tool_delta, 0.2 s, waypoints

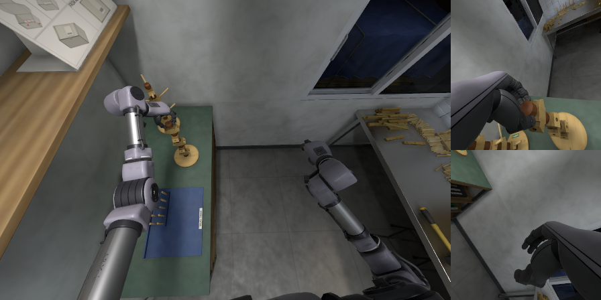R 371 614 281, 34 90 26, -27 -18 95, 43, tips 15 18 124, 23 76 125, 5 76 125, -11 40 66, -27 38 59. L -269 583 426, 0 100 0, -75 0 -66, 29, tips 14 -25 125, 22 -69 126, 5 -68 125, -12 -42 56, -28 -40 51. Base. Camera 964, 0 90 44, 100 0 0

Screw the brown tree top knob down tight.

R500500500t500500500i500500500r500501499l500500500 L500500500500500450503t501503500i500497500m500497500r500500500l500500500
